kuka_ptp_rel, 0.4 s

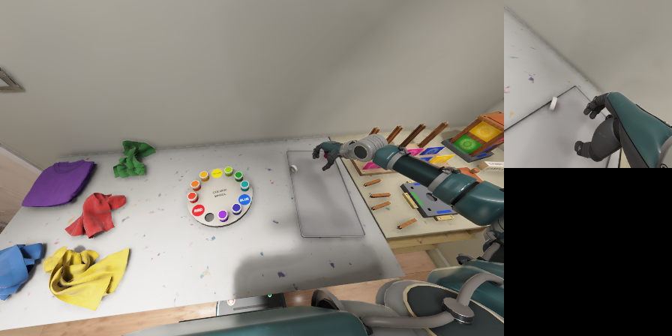R joints 48 74 -65 95 74 -35 12, 554 -352 96, 4 9 -100, 98 20 5, 51, tips 15 14 125, 24 79 125, 6 79 125, -10 40 66, -21 39 59. Torso joints 740. Base. Camera 127 -14 654, 61 -6 -79, -11 -99 0

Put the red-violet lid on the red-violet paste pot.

PTP_REL {A1 -0.20, A2 -8.80, A3 2.31, A4 -6.65, A5 17.77, A6 -1.28, A7 -26.16}
GRIP(50.7)
